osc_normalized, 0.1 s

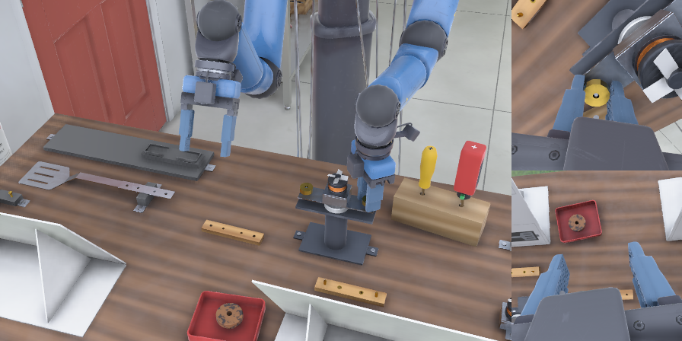R 541 -429 320, 51 -24 -82, -39 -92 3, 66. L 554 -119 148, 0 -1 -100, -99 -16 0, 27. Base. Camera 1454 -437 1009, -77 8 -64, 15 99 -5

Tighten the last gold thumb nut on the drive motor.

[0.000, 0.000, 0.000, 0.000, 0.000, 0.000, -0.40, 0.000, 0.000, 0.000, 0.002, -0.001, -0.188, 0.75, 0.000, 0.000, 0.000]
